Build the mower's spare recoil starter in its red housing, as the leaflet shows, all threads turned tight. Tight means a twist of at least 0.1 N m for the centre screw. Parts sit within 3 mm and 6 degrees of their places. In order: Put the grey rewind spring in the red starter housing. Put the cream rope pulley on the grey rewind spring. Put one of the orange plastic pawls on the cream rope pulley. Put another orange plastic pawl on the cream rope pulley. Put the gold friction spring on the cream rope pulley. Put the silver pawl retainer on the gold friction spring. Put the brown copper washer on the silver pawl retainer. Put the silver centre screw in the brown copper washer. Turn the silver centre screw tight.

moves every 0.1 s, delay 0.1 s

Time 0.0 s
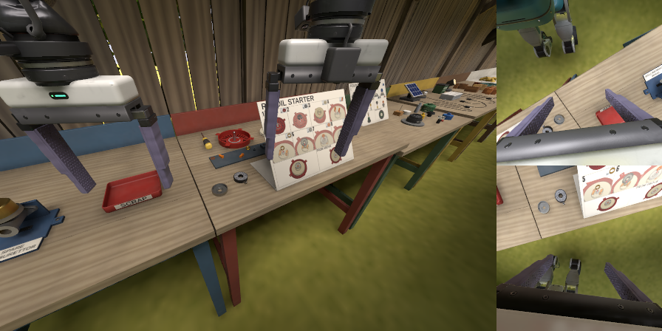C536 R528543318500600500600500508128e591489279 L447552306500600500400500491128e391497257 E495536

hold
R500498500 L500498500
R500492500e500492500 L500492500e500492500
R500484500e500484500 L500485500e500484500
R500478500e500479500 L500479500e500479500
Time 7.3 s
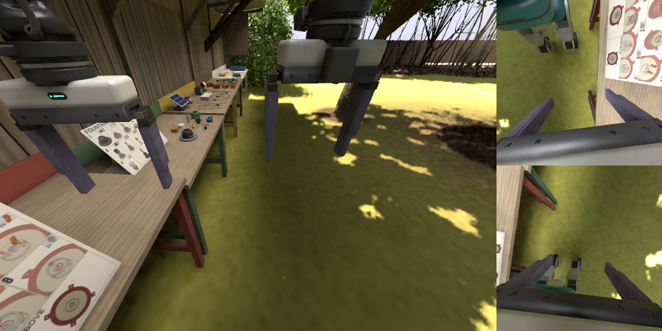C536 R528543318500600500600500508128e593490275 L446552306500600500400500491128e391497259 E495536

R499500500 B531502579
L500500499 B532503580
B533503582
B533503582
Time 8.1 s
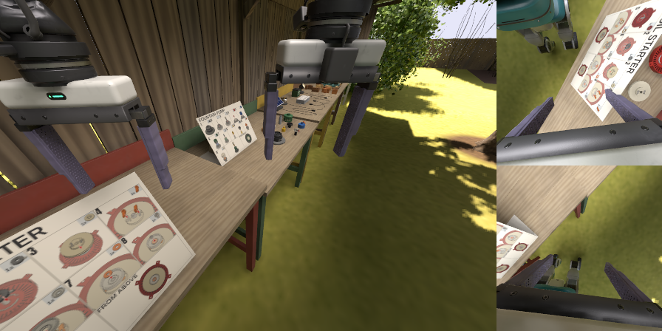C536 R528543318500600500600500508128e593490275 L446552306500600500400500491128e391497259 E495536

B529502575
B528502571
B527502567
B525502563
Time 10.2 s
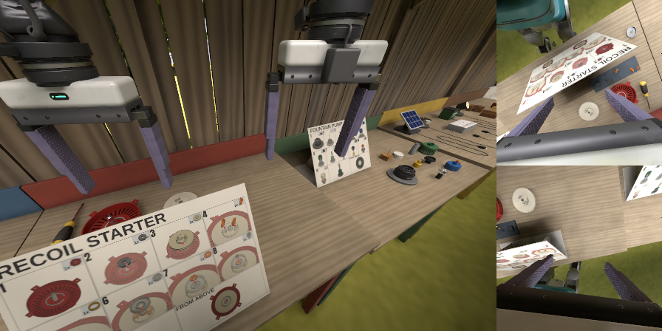C536 R528543318500600500600500508128e591490280 L447552306500600500400500491128e390497257 E495536

E529502
E561504
E595506
E621507
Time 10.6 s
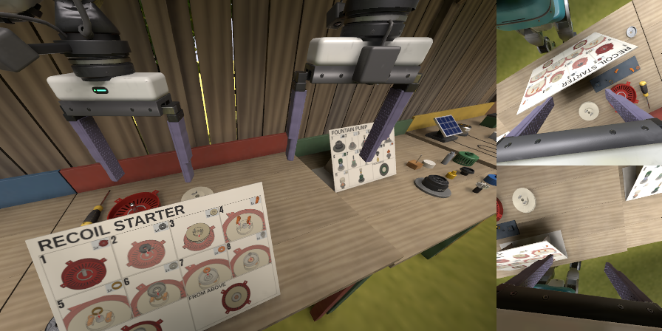C536 R542543313500600500600500492128e598489265 L460552313500600500400500507128e396497274 E504536

E636508
E637508
E624507
E599505
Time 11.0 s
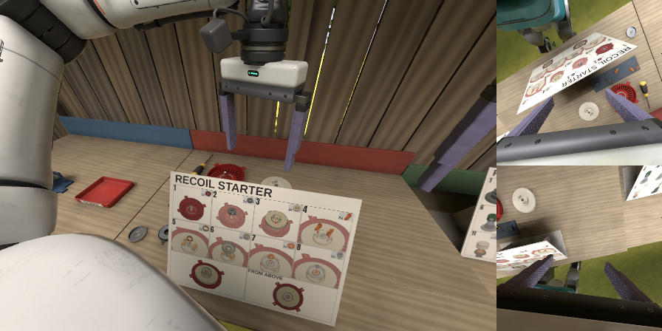C538 R582542277500600500579500439128e602489206 L513552323500600500420500560128e439496325 E537538

E564503
hold
hold
hold
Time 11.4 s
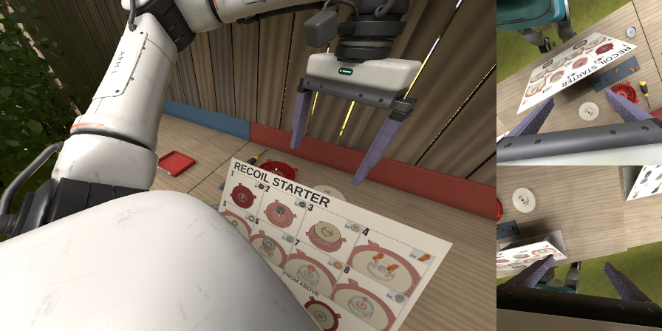C539 R592542253500600500559500419128e592488179 L539551316500600500440500580128e468496338 E554539

hold
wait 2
L502504504500496500460
L504508510499492500460
L508515519499485500460
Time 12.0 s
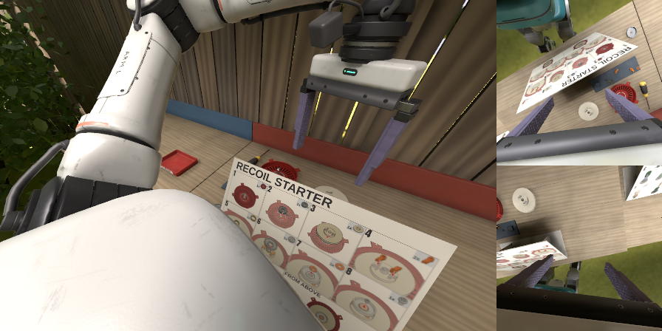C539 R592542252500600500559500419128e592488178 L540552316500600500439500579128e469496339 E554539

L511522527499478500500
L514527534498473500460
L516530538498470500478e507511505
L517532539498468501500e510510504
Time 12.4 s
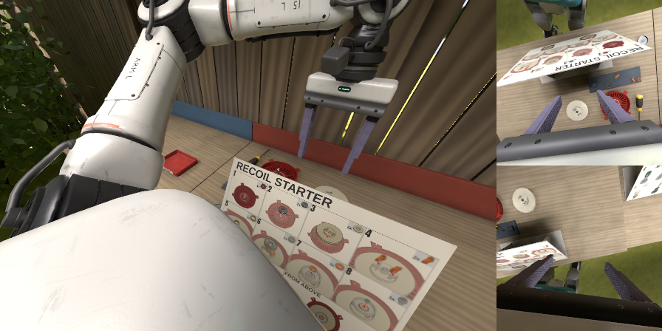C539 R592542252500600500559500419128e592488178 L544561327500600497418502557088e470500341 E554539

L517531539498467501500e513512504
L516531539498468501500e514513504
L513530539498468501500
L505525535498467501500
